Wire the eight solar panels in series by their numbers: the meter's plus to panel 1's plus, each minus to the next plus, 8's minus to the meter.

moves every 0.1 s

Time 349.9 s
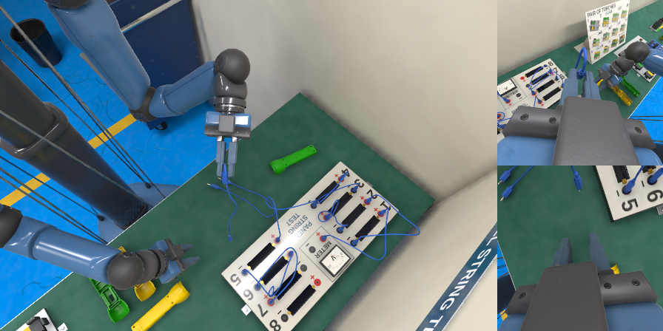C564 R462725289545584530555500416030e359674295 L489652316493544411400499507013e430674381

hold
hold
hold
hold
hold
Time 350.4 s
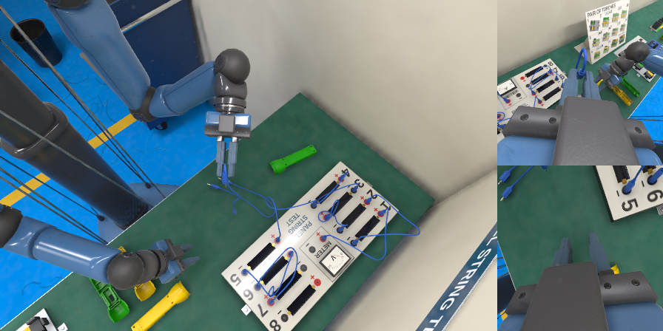C564 R462725289545584530555500416030e359674295 L489652316493544411400499507013e430674381

hold
hold
hold
hold
hold
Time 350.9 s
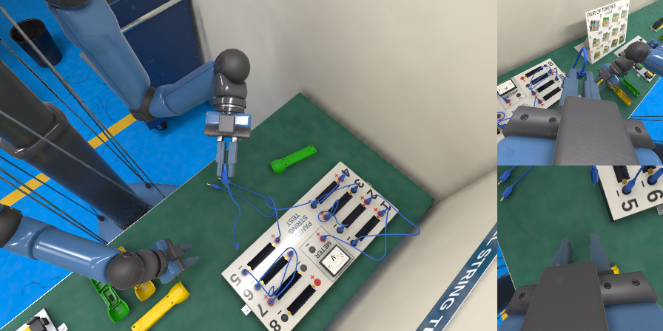C564 R462725289545584530555500416030e359674295 L489652316493544411400499507013e430674381

hold
hold
hold
hold
hold
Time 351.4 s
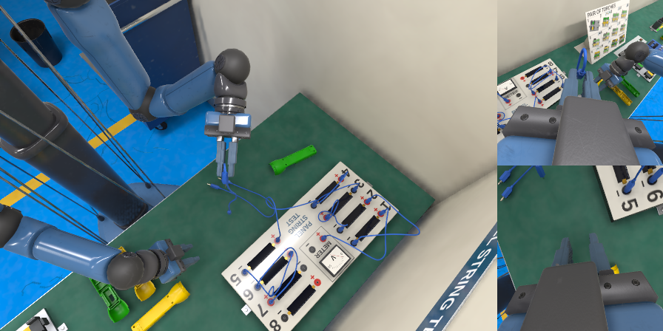C564 R462725289545584530555500416030e359674295 L489652316493544411400499507013e430674381

hold
hold
hold
hold
hold
